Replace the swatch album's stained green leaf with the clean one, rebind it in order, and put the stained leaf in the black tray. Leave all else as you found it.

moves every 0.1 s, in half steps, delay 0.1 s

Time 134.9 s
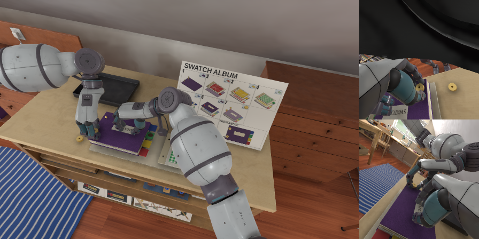C550 R458639352472596506407471522026t521535653i530581655m506582654e544614246 L428642350500600500493500600016t522459653i534422655m509424654e327589342

L499502503500456500500m500506498
L499500503502434499500t502488496
L498496501502426499500t503487496
L500494500501424497500
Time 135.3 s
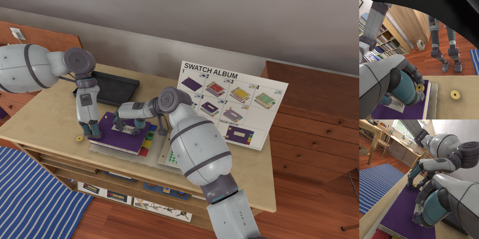C550 R458639352472596506407471522027t521535653i530581655m506582654e544614246 L428642350498600500447499585015t518460653i534424655m509425654e316591339

Rt500497500 L500494500501424497500
L500496500501424497500t507487496
L502500499501424497500
L502500499501424497500
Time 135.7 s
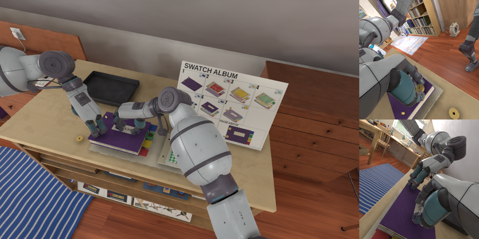C550 R458639352472596506407471522027t521534653i530581655m506582654e544614246 L428641350498600500413498548015t521460653i534424655m509427654e302591333

L501498497501424497500
L501498497501424497500
Rt500498501 L501498497501426497500
L502500496502426496500
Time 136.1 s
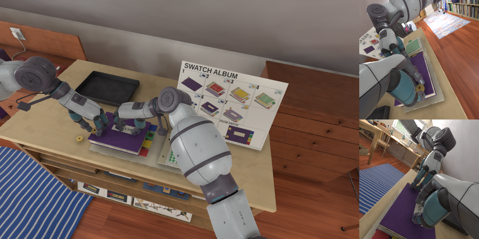C550 R458639352472596506407471522027t521534653i530581655m506582654e544614246 L427641350498600499400498494015t522460653i534424655m509427654e292589328

Rt500499501 L503500498503424498500
L503498498502424499500
L503498498502426499500
L504498500502426499500
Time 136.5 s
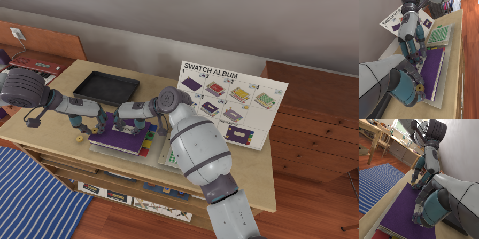C550 R458639352472596506407471522027t521534653i530581655m506582654e544614246 L427640349500600499419499441015t521460653i534424655m509427653e292592327

L504498500503424501500
L502502499503424501500
L502500499503426501500
L500498500502424503500
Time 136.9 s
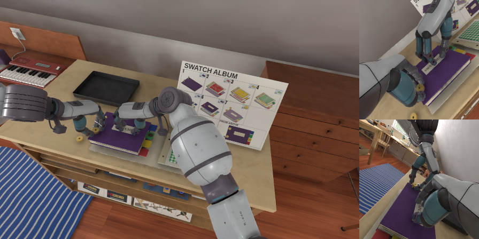C550 R459639352472596506407471522026t521535653i530581655m506582654e544614246 L428640349502600499464500407015t522460653i534423656m509427654e302600330

L500498500500424504500i499509497m500502499
L503498501500424504500
L502498499502434503500
L500500500502462503500
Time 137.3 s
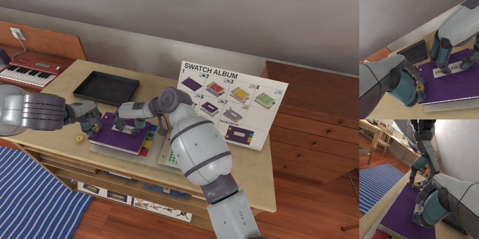C550 R459639352472596506407471522026t521535653i530581655m506582654e544614246 L428639349502600500517499401015t522460653i535423655m509426654e320608334

L498502501
Rt500497500 Lt503488497
Lt503491499i498508498m500501500
L497498502499500503500e496466512
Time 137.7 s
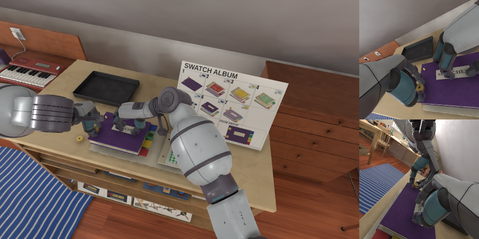C550 R458639352472596506407471522027t521535653i530581655m506582654e544614246 L428639349501600500522500403015t522460653i535423655m509426654e322607335

L488488503t503491498e485444517
L470480505t502490497m500502499e464436511
Rt500497501 L439490508t502489497i498509497e426424499
L411498513t502490497e398418484
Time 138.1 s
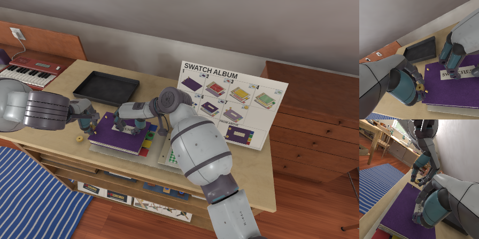C550 R459639352471596506407471522026t522535653i530581655m506582654e544614246 L421637350500600501522501403015t522460653i534423656m509426654e314593337

L398504514t502489497e391444464
L399508516t503487496i498510497m500503499e389470451
L405522514e395482445
L420538512
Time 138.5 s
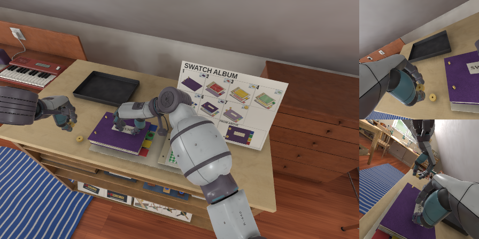C550 R458639352472596506407471522027t521534653i530581655m506582654e544614246 L399639353500600500522500402015t522459653i534423655m509426654e290584328

L450564507
L480578503t503488497
L497568502
L501546502
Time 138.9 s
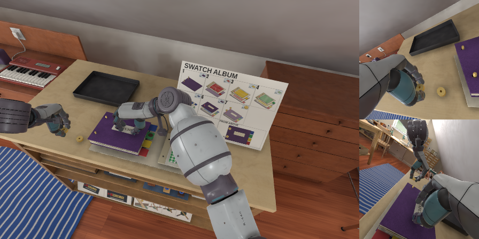C550 R458639352472596506407471522027t521535653i530581655m506582654e544614246 L393653354499600500522500403015t522459653i534423655m509426654e284589323

L500530500e499506498
L500522500t502491498i498508498m500501500
L498518501
L500518500t501494498i499506498
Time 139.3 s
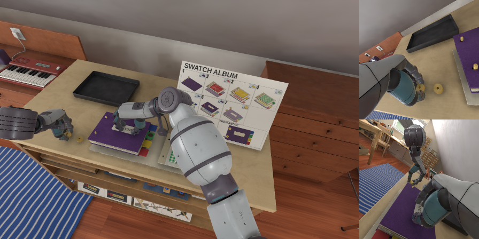C550 R458639352472596506407471522027t521535653i530581655m506582654e544614246 L393659354500600500522500403015t523460653i534422656m509426654e284590322

L501510502t500499500i500502500m500501500
Lt500501500i500500499m500500499
Li500499500m500499500
Lt501500500i500499500m500498500
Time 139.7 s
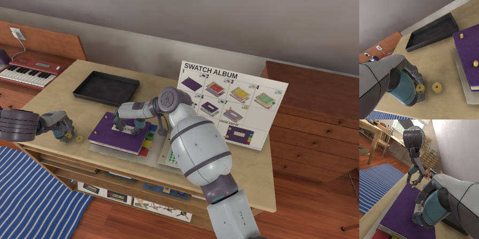C550 R458639352472596506407471522027t521535653i530581655m506582654e544614246 L393660354500600500522500403018t522462654i535421655m509426654e285591322

Lt501500500i500499500m500498500
Lt501503500i500496500m500495500
Lt500507499i499493499m500492500
Lt499508499i499493499
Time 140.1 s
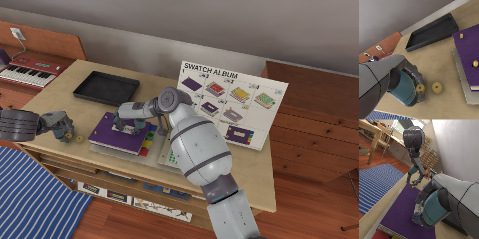C550 R458639352472596506407471522027t521535653i530581655m506582654e544614246 L393660354500600500522500403025t523464653i534418655m509420654e285591322

Lt499505499i499498499
Rt500498501 Lt499500500i500501500m500499500
hold
Li500502500
Li500501500
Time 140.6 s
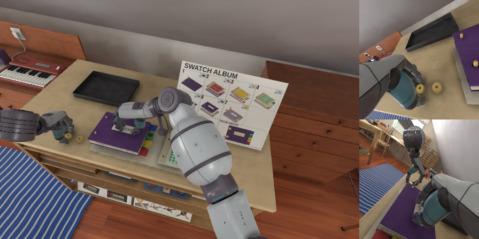C550 R459639352472596506407471522026t521535653i530581655m506582654e544614246 L393660354500600500522500403030t522467653i534417655m509417654e285591322

hold
hold
hold
Rt500497500 L498500501
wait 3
R494490501 L499480503
R491474501500502500500 L499456503
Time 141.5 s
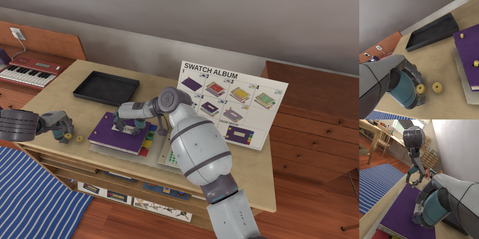C550 R458639352472596506407471522028t521533653i530581655m506582654e544614246 L392658354500600500522500403030t522467653i534417655m509417654e284590322

R492474503497514499500t500500501 L498430504e493468504
R496488500496528498500t500501500 L496416505500502500500e490460504
R496496498495534496500t500502500 L497424514500514500500
R496496498495536496500 L496446519498526501500
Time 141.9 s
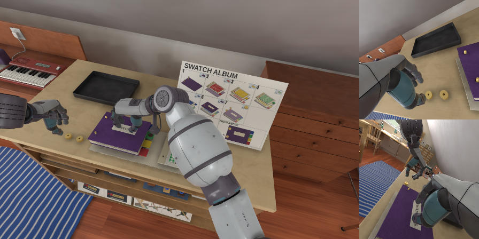C550 R457635352475596508412474539028t521534654i530581655m506582654e547611244 L392642356500600501518501402030t522467653i534417655m509417654e281583322

R493498500493536497500 L491464527498534501500
R494500501493536497500 L491472531499536498500
R494498501495536496500 L489476531499536498500
R493498500495536496500 L490478530501534497500
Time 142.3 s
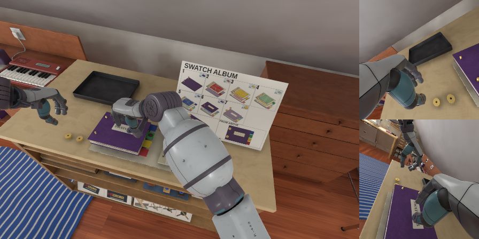C550 R456635352480598509425479563027t521534654i530581655m506582654e550609241 L390635362499600499492499400030t521467653i534417655m509417654e274578316

R493498500495536496500 L493482523501526497500
R494500501494536494500 L495490515502516499500
R494500501494536494500e500492507 L498496508500508500500
R492500503494536494500
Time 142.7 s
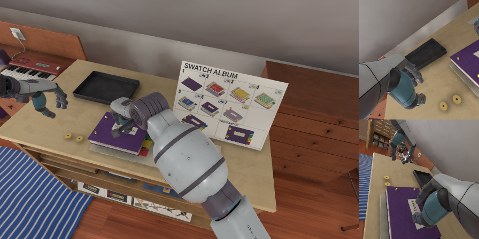C550 R454635353485598509445484582027t521534654i530581655m506582654e550607241 L389632366499600500478500403030t521467653i534417655m509417654e270576313

R492500503494536494500
R491500501494536494500
R491500501494536494500
R491500501494536494500
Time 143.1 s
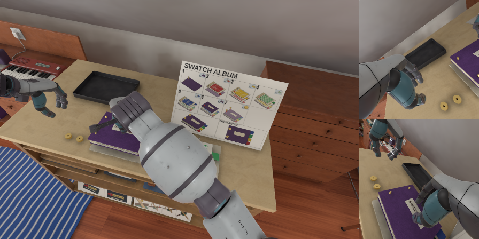C550 R453634353491599508469490595027t521534654i530581655m506582654e547608246 L389632366500600500478500403030t521467653i534417655m509417654e270576313

R491502501494536494500
R489502502494536494500
R491500501491536494500
R491500501491536494500e472498541
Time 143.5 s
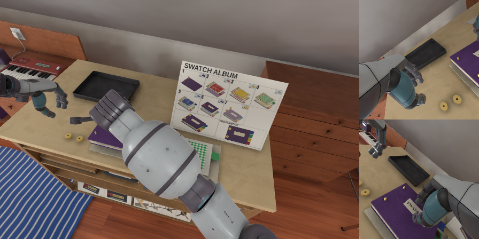C550 R452634353495600505496495600027t521534654i530581655m506582654e542610252 L389632366500600500478500403030t521467653i534417655m509417654e270576313

R492500503494534494500e472496541
R492500503494532494500 Le496492498
R493500500494524494500
R496500500495516496500
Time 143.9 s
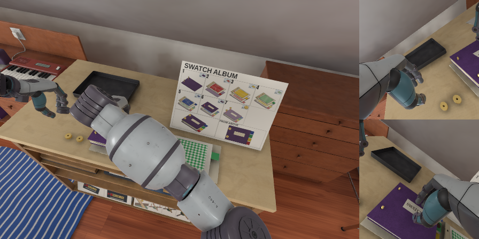C550 R450634354498600501519499598027t521534654i530581655m506582654e537610260 L389632366500600500478500403030t521467653i534417655m509417654e270575313

L500500500
hold
hold
hold
Lt500502501i500496500
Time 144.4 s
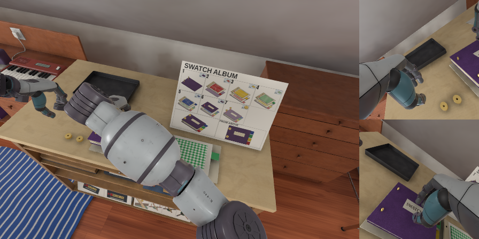C550 R450634354499600500522500597027t521534654i530581655m506582654e535610261 L389632366500600500478500403030t521467653i534417655m509417654e270575313

Lt499520503i501475500m500487501
Lt500548497i499451493m500461497
Lt500565482i498436480m498437485
Lt500556476i496448476m497444481
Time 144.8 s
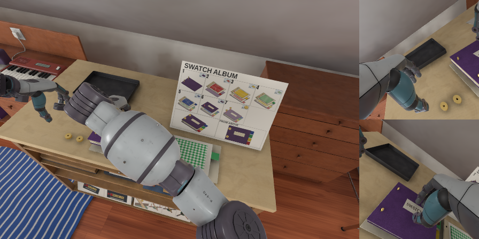C550 R450634354499600500522500597027t521534654i530581655m506582654e535610261 L389632366500600500478500403119t522522647i533360644m508367648e270575313

Lt499533480m497460480
Lt500512490
Lt500504495
Li499499499
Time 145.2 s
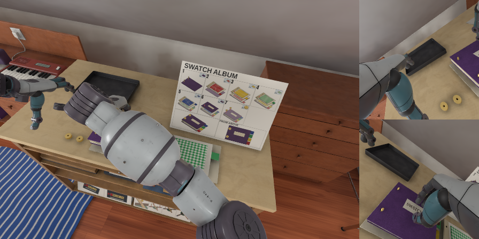C550 R450634354499600500522500597027t521534654i530581655m506582654e535610261 L389632366500600500478500403119t521543632i530341631m506340632e270575313

hold
Rt500498500i500505500m500501500 Lt500501499
Rt499480502i500525500m500514501
Rt499451497i500547494m499541497
Rt500433483i500561483m500563486
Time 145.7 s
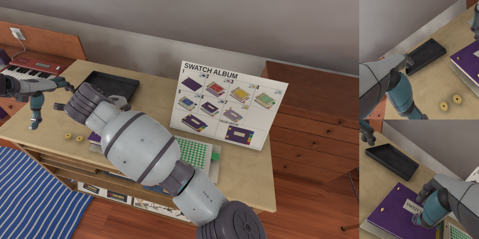C550 R450634354499600500522500597066t520515655i530605655m506597655e535610261 L389632366500600500478500403119t521544630i530341630m506340632e270575313

Rt499443477i500551479m500561478
Rt500466478
Rt501486488i500515489m500518488
Rt501495495
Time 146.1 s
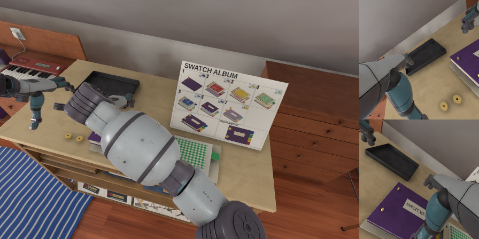C550 R450634354499600500522500597119t521457632i530656633m506658634e535610261 L389632366500600500478500403119t521545630i530341630m506340632e270575313

hold
hold
R490512504500502500500t500504502i500497503m500496503
R481524507t500507506i500493507m500493507
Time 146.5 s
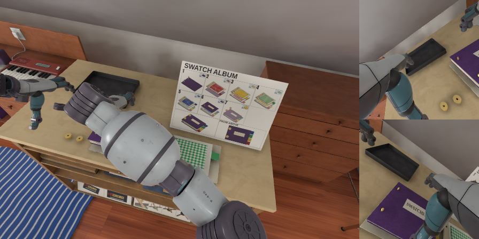C550 R449635354499600500523500597119t521456631i530659631m506659632e535611262 L389632366500600500478500403119t521545630i530341630m506340632e270575313

R479538508500502500500t500510510i500490510m500490510
R484544508t500508508i500497503m500499502
R490542504502502499500t500504501i500498501m500499500
R498532501t500498498i500498501m500498501
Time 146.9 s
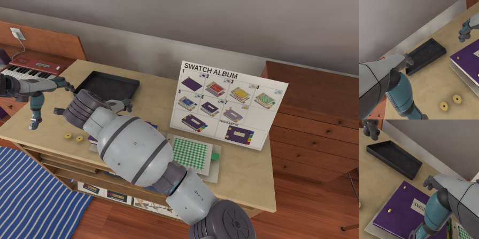C550 R446644356499600500524500597119t521466639i530652638m506654638e531616262 L389632366500600500478500403119t521545630i530341630m506340632e270575313

R500524500500500500500t500501501i500496504m500495504e501504494
R500518500
R500510500t500503503i500497503m500497503
Rt500501501i500498501m500499500
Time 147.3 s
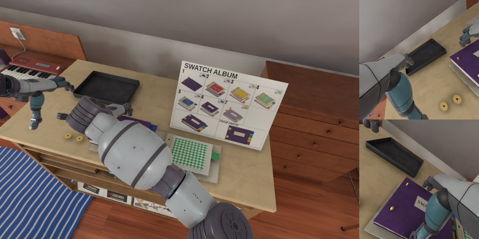C550 R446648356499600500524500597119t522467641i530648642m506649642e531617261 L389632366500600500478500403119t521545630i530341630m506340632e270575313

Rt500502502i500496502m500498501
Rt500499499i500496502m500497502
Rt500503501i500496504m500496504
Rt500504501i500497503m500496504
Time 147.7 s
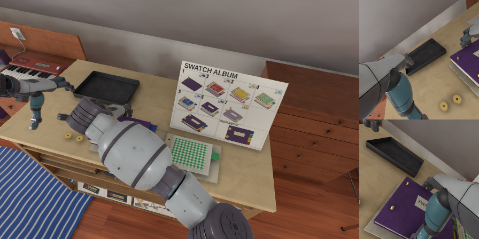C550 R446648356499600500524500597119t522468641i530644644m506646644e531617261 L389632366500600500478500403119t521545630i530341630m506340632e270575313

Rt500504502i500496503m500496503
Rt500504502i500494504m500495503
Rt500499500i500498501m500495503
Rt500498498i500499500m500495503
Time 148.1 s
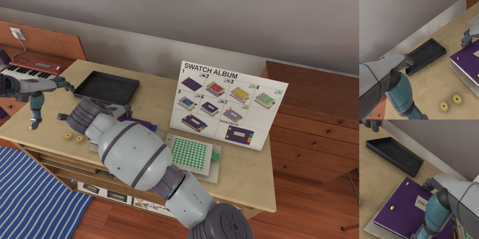C550 R446648356499600500524500597119t522471643i530641647m506639649e531617261 L389632366500600500478500403119t521545630i530341630m506340632e270575313

Rm500496503
Rm500495503
Rt500503502i500497502m500499500
Rt499507503i500494502m500498499
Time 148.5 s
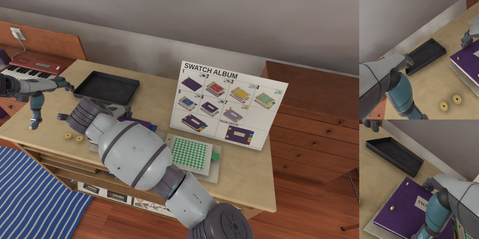C550 R446648356499600500524500597119t522472643i530641647m506637651e531617261 L389632366500600500478500403119t521545630i530341630m506340632e270575313

Rt500511505i500490504m500497500
Rm500495501
Ri500490504
hold
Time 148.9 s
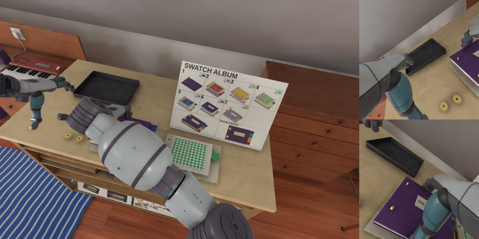C550 R446648356499600500524500597119t522476645i530641647m506637650e531617261 L389632366500600500478500403119t521545630i530341630m506340632e270575313

Rt500507502
Rt500506502
R500492500
R500476500
R500456500
R502440499
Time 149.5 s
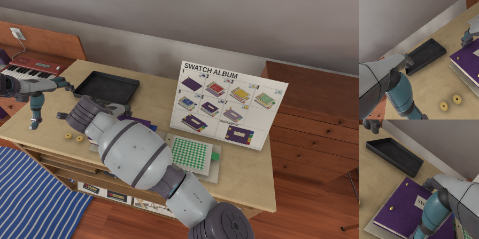C550 R446645356499600500524500597119t522476645i530641647m506637650e531615262 L389632366500600500478500403119t521545630i530341630m506340632e270575313

R525444494
R566462485t498505501i499489504m500495501e547470466
R597478477e566474440
R606490474e567480425
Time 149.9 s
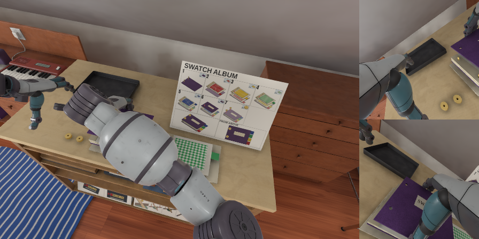C550 R458634353500600500524500597119t522476645i530641647m506637650e540609256 L389632366500600500478500403119t521545630i530341630m506340632e270575313

R605498472e562484421
R605494475e560480418
R603498473e556480416 L509502499t501496503i500503504m500504504
R605496475e551478416 L530502495t501493507i500507507m500507507
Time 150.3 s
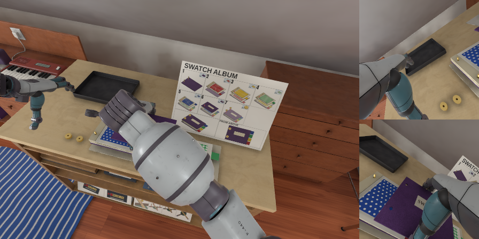C550 R478633347500600500524500597119t522475645i530640647m506637651e553605238 L389632366500600500478500403119t521544630i530341630m506340632e271575314

R606500474e547478417 L557504490t500490510i500510509m500510509
R606496474e542474417 L583504486t500490509i500506505m500506505
R606496474e536472418 L599506485t500496504i500505504m500506504
R607496476e534472418 L605506484t500498502i500504504m500503503
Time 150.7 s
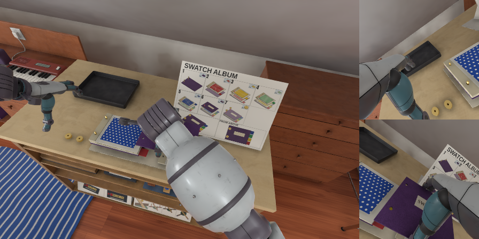C550 R501633341500600500524500597119t522475645i530640647m506637651e562600220 L403633363500600500478500403119t521534640i529349639m506349640e285579325

R606498474t499504501i500489504 L604506482
R603498473501498502500 L600506483t500499500m500501501e597516553
R603496473 L583504486t500501498m500501500e582508541
R606496474 L562502490t500498501i500503501m500503501
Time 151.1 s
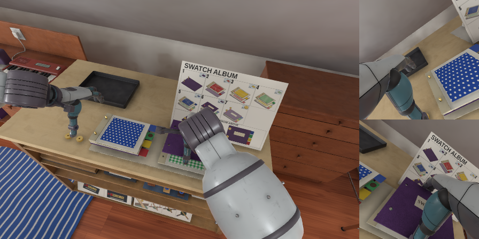C550 R524633336499600500523500597119t522475645i530640647m506636651e567594203 L426635359500600499478499403119t521532641i529353642m506352643e306583336

R603494473 L536502494t500500499i501500500m499500500
R602496474 Lt501500500i500501500m500501500
R603496473e509470450 Li500498499m500499499
R603494473e507468455 Lt500502499m500499500
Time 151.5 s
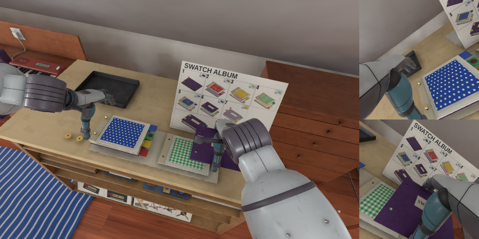C550 R547632330499600500523500597119t522475645i530640647m506636651e569588191 L432635358500600500478500402119t522530642i530354643m506353643e311584338

R603496473
R600498475
R584498480
R561498485
